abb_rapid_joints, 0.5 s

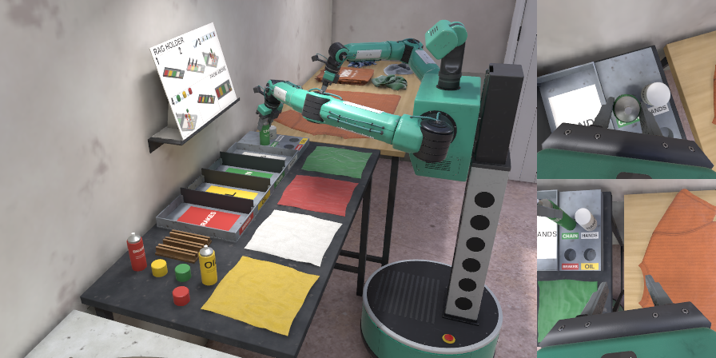R joints 114 64 -103 109 -89 78 -145, 604 -346 205, 34 6 -94, 17 -98 0, 67. L joints 98 -7 -106 45 97 -62 26, 800 -121 115, 37 -18 -91, -45 -90 -1, 44. Torso joints 553. Base. Camera 23 1737 922, 34 -82 -47, -93 -36 -3
T_ROB_R: MoveAbsJ [113.6,63.8,-102.6,108.6,-89.3,77.9,-145.0], vmax, fine, tool0;
T_ROB_R: g_MoveTo 67.4;
T_ROB_L: MoveAbsJ [98.0,-6.7,-106.2,44.7,96.9,-61.5,26.0], vmax, fine, tool0;
T_ROB_L: g_MoveTo 44.1;
Set_torso [552.8];
Set_base [0.0,0.0,0.0];

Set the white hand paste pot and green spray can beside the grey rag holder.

T_ROB_R: MoveAbsJ [113.6,63.8,-102.6,108.6,-89.3,77.8,-145.0], vmax, fine, tool0;
T_ROB_L: MoveAbsJ [97.6,-6.9,-107.8,44.6,97.6,-60.1,26.1], vmax, fine, tool0;
T_ROB_L: g_MoveTo 40.4;
Set_base [0.0,-0.1,0.0];
